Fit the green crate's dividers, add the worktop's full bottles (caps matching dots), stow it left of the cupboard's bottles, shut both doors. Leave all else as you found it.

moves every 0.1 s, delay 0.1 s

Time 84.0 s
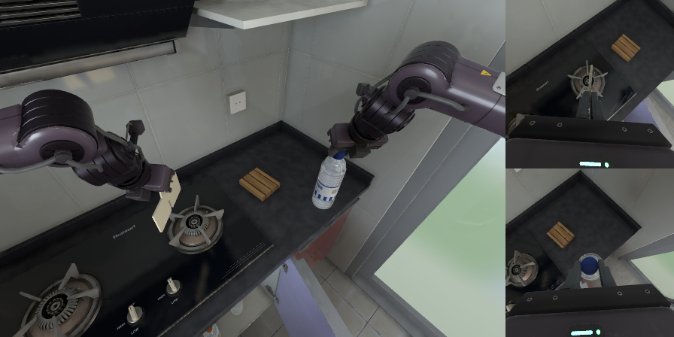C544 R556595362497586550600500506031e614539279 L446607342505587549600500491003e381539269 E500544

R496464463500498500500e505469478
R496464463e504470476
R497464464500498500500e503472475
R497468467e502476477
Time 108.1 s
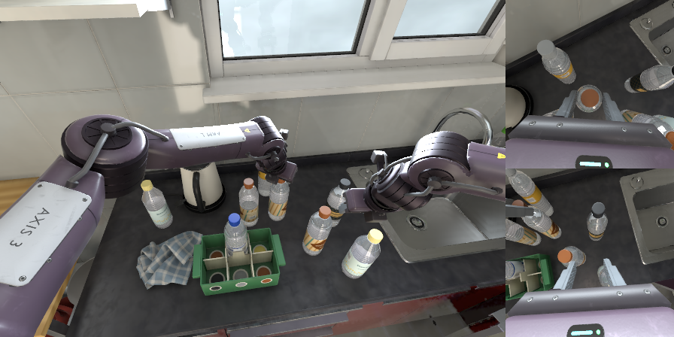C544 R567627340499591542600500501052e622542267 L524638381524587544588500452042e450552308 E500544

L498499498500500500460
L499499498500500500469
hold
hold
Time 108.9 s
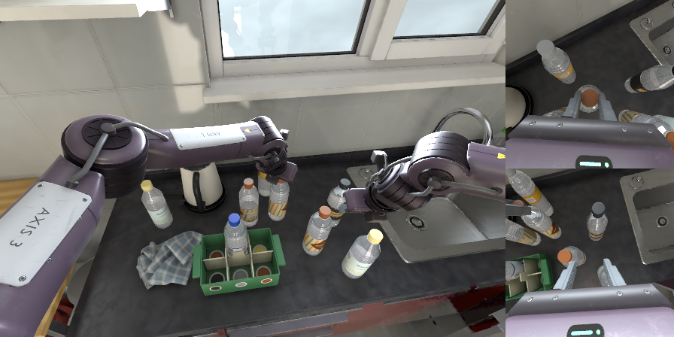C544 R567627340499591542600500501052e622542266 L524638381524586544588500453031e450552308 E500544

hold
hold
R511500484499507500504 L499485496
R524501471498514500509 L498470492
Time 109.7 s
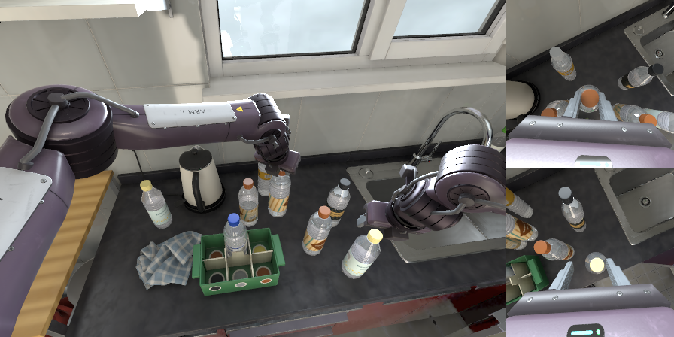C544 R578628328508592538598501478062e628547255 L522617371523586545589500455031e441538306 E500544

R503500495 L489453473500497500500e485475492
R501500498500501499500 L487452474500497500500e485475491
R500499499 L485452474500497500500e484476489
L483453473500497500500e484477488
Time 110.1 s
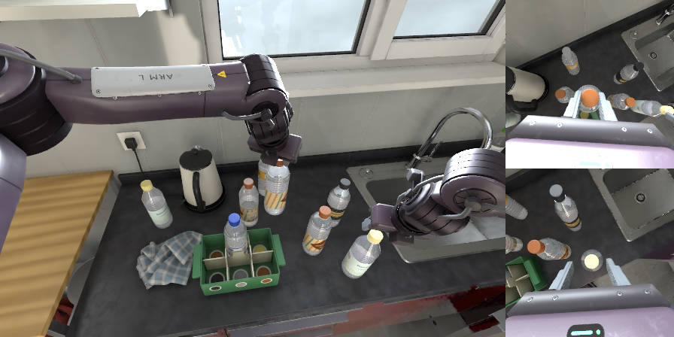C544 R580628326509592538597500476062e628547254 L517597360521586546591500459031e433527301 E500544

L481453472500496500500e484476486
L479455472500496499500e483470480
L471463472500497500500e477469474
L462473472500497500500e469476472
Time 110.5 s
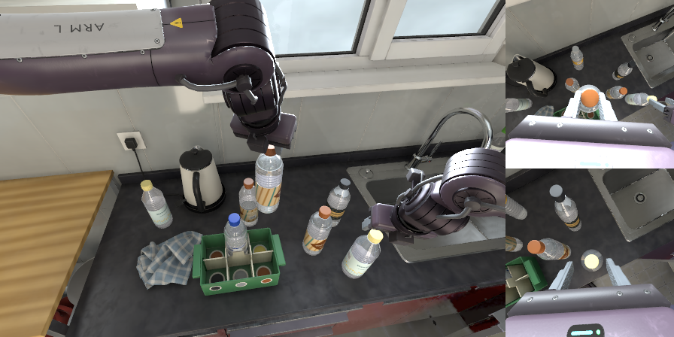C544 R580628326509592538597500476062e628547254 L507579348518586547593500464031e424514292 E500544

L454485474500496500500e463488475
R498499499 L450494478500496500500e460493473
L447498484500497500500e459499472
L447501489500497500500e459509475
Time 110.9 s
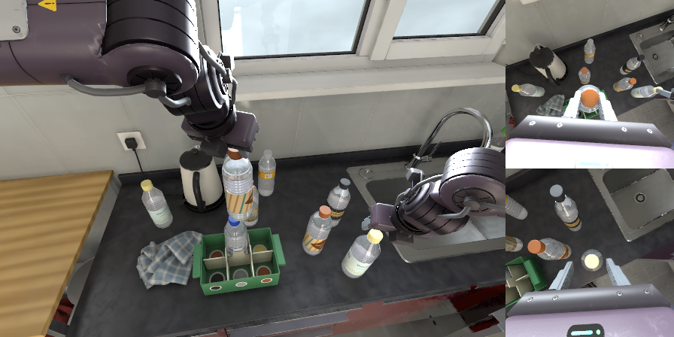C544 R580628327509592538597500476062e628547255 L489576339516586548595500468031e411511283 E500544

L454514493500496500500e465517483
L464530495500496500500e474521491
L479542497500497500500e485520501
L492547499500498500500
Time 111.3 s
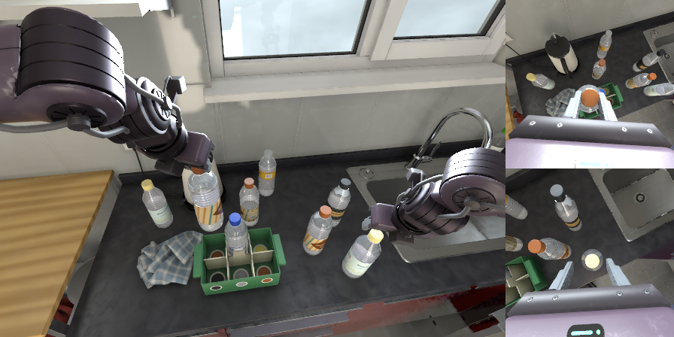C544 R580628327509592538597500476062e629547255 L471589337514586549596500474031e394519276 E500544

L498544499500498500500
L499536498500498500500
L499524497
L498514497
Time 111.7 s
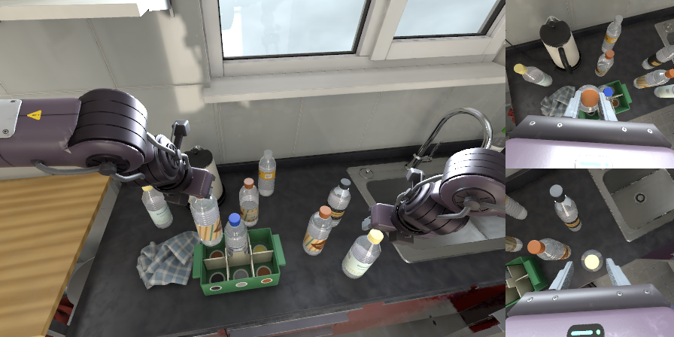C544 R580628327509592538597500476062e628547254 L470606337512587548597500476031e394526280 E500544

L499504497
L499499498
hold
hold
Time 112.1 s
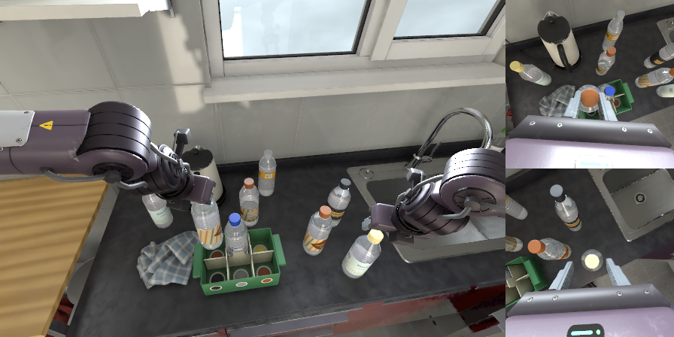C544 R580628327509592538597500476062e629547255 L470608337512587548597500476031e394527281 E500544

hold
hold
R502510501500500500493 L500506499501499500500
R505521503500500500486 L500514499
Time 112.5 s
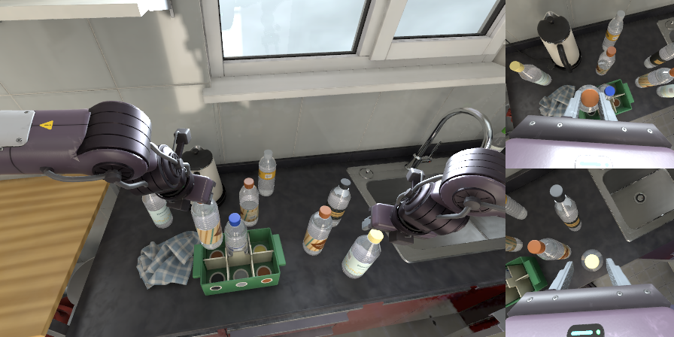C544 R581630327509592538597500476062e629547255 L470609337512586549597500477031e395527282 E500544

R504524503e500511504 L500516499
R502520500500500500460 L500514500
R500511498500500500460 L499514499
R499502498501500500460 L498514498
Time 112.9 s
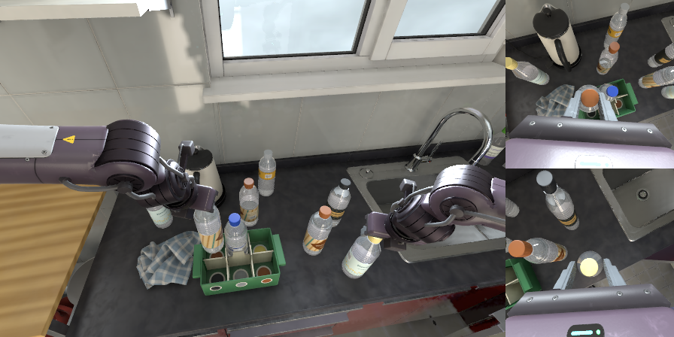C544 R582639328509592537597500476038e628551255 L470617337512586549597500477031e395531284 E500544

R499499498501500500462 L498515497
L499516498
L500520499
L500523498
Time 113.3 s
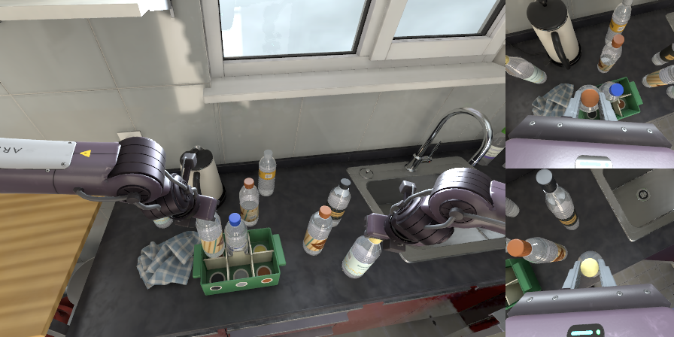C544 R582639328509592538597500476031e629551255 L470624338512586549597500477031e395534286 E500544

L500523498
L499521498
L499516498
L499510498
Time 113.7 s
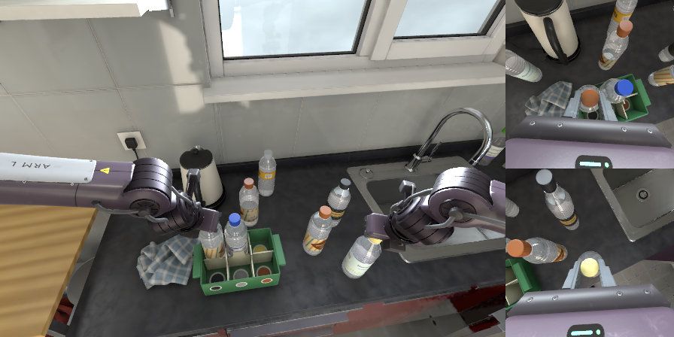C544 R582639328510592538597500476031e629551255 L470636337512586549597500477031e397541289 E500544

hold
L499500498
hold
hold
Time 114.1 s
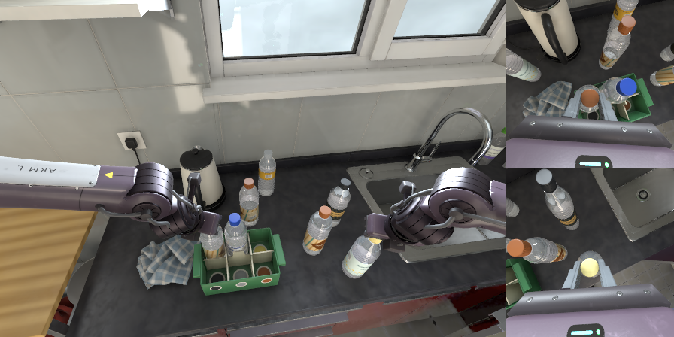C544 R582639328509592538597500476031e629551256 L470637338512586549597500477031e396542289 E500544

L499498499
hold
hold
hold
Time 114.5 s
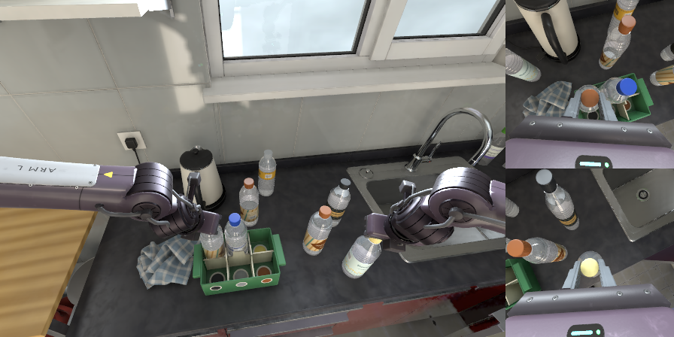C544 R582639328510592538597500476031e629551255 L470637337512586549597500477031e396542289 E500544

hold
hold
hold
hold
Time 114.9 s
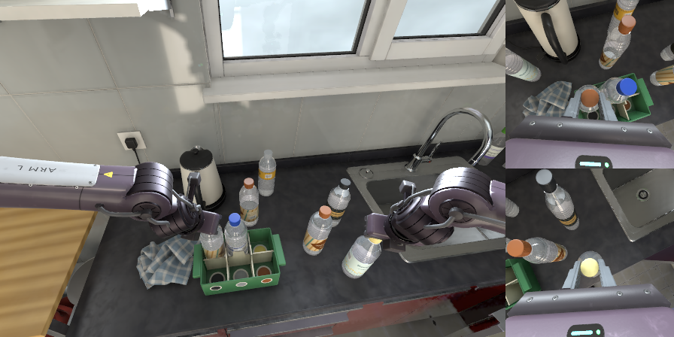C544 R582639328509592538597500476031e629551255 L470637338512586549597500477031e396542289 E500544

R499496499 L499498498500500500521
R499485499 L499499499
R497471500500499500500
R492457502501496500500 L499499498
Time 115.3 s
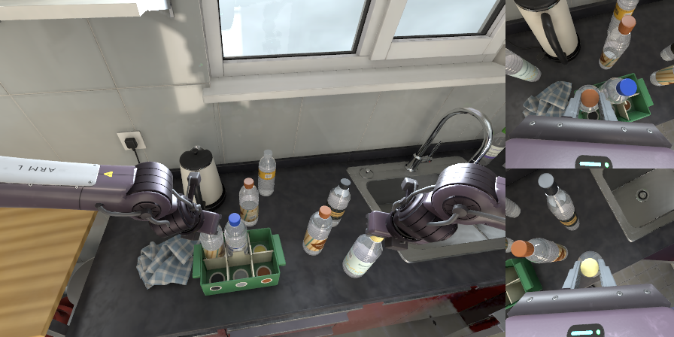C544 R581633328509592537597500476031e628550254 L470637337512587549597500477031e396542289 E500544

R489447504501493500500
R487445506500492500500
R487446506500492499500
R487446506500492499500e494477509
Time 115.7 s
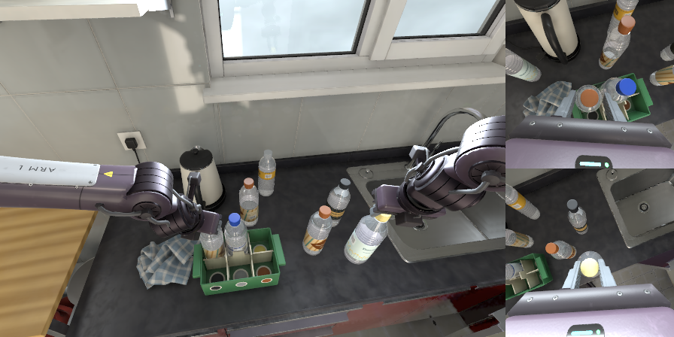C544 R577610331505592538599500488031e628545256 L470637338512586549597500477052e396542289 E500544

R487446505500492500500e492468505
R487446505501492500500e490465502
R484447505501491500500e487463502 L499497498
R476454508500491500500e482460507 L499484498
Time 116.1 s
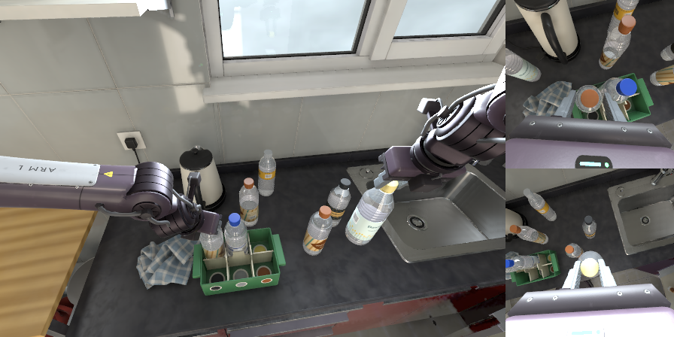C544 R571587333499592538600500501031e624530256 L470637337512586549597500477052e396541289 E500544

R466462511500491500500e476458512 L495472499500499500500
R457477513501491500500e473465518 L478474502498496500500
R450490515501491500500e471474525 L461483504496493500500
R447497513501491500500e469481529 L456492505495492500500
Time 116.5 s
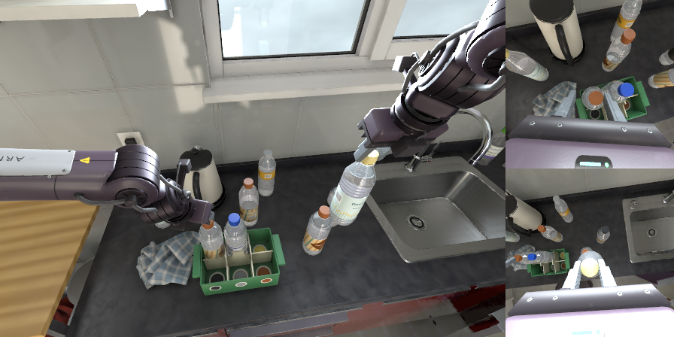C544 R553578340494592538599500515031e612515264 L461627339509588547598500482052e390537282 E500544

R446498511501492500500e469484528 L461497504495493501500
R449504507501492501500e469489527 L473499502497495501500
R452512502500492501500e471494526 L484498501498497501500
R459523499500493500500e475501526 L493499499
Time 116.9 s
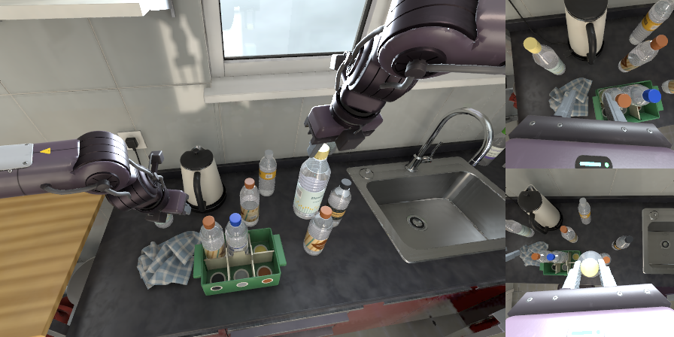C544 R531581344490592537596500527031e599509276 L449626340505591542600499490052e385538275 E500544

R464532497501493500500e478507526 L499499499
R467538496501493501500e480510525
R469538496500493501500e480512524
R474534495500494500500e480512521
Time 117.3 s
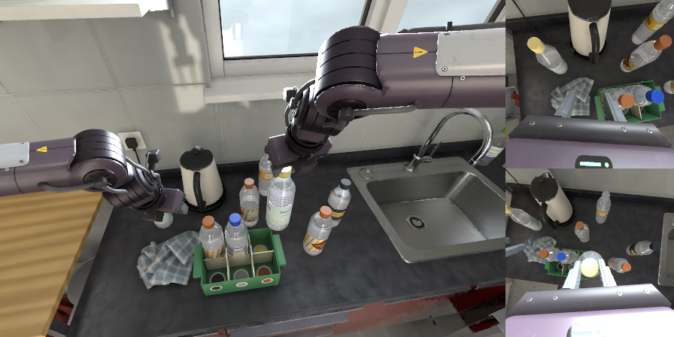C544 R514598343486592536593500537031e589513287 L448626340504591542600500491052e385538275 E500544

R479528496501495500500e483511517
R485518497501497501500e488509512
R492510497500498501500e492506508
R497503498
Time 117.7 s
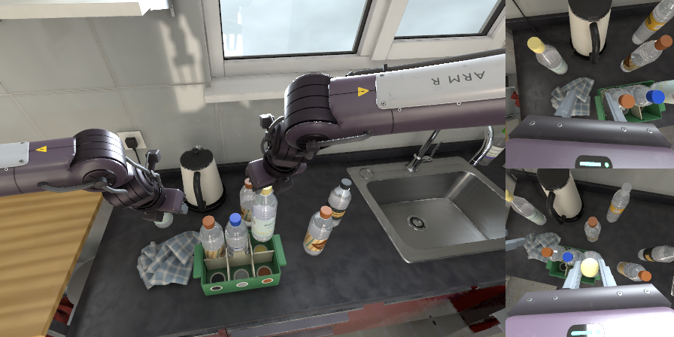C544 R507607342484592535591500542031e584517292 L448626340504591542600500491052e385538275 E500544

R501499498
hold
hold
hold
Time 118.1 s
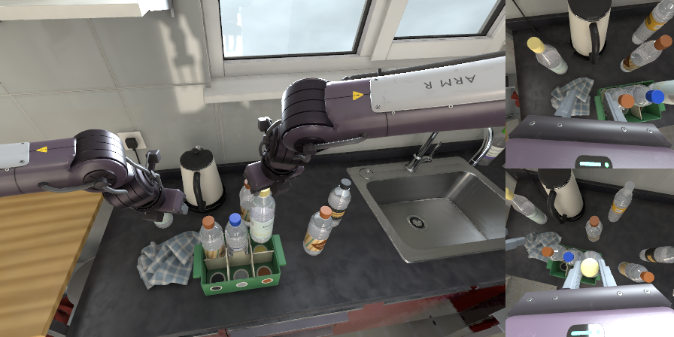C544 R507608342483592535591500542031e583517292 L448626340504591542600500491052e385538275 E500544

hold
R502498498 L501499499
R503498498 L502499499
hold
